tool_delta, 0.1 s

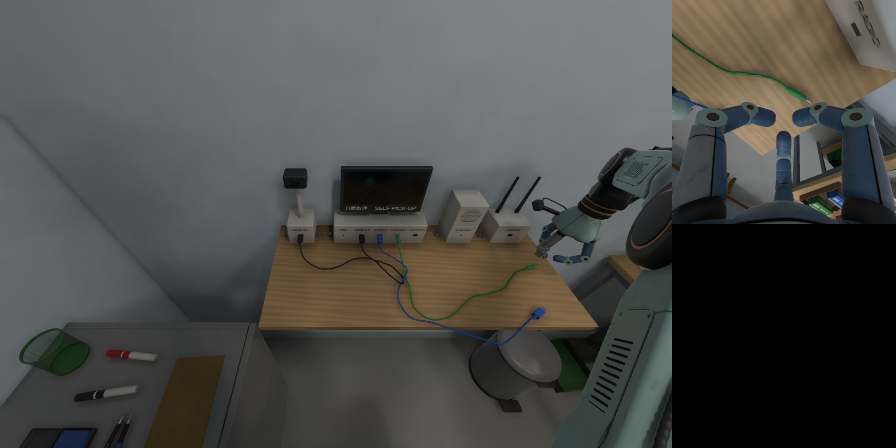R 555 513 410, -12 99 -5, 94 13 31, 22, tips 0 -19 133, 17 9 133, -17 9 133. Base. Head 0 44. Camera 591, 0 70 72, 100 0 0

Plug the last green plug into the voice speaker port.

R508501530500500499500t500500500i500500500m500500500
